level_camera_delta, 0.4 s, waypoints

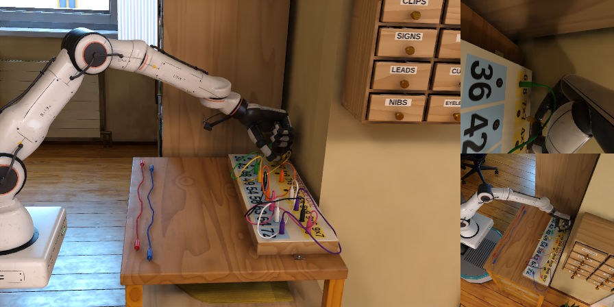R 192 594 1554, 53 70 -48, 68 -1 73, 0, tips 25 54 154, 26 79 157, 9 64 89, -15 61 80, -31 60 72. Base. Camera 1438, 2 35 94, 100 -5 0

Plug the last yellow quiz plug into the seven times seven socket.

R493502506500500500500t500513493i503487493m500500501r501499500l501499500 B500500500
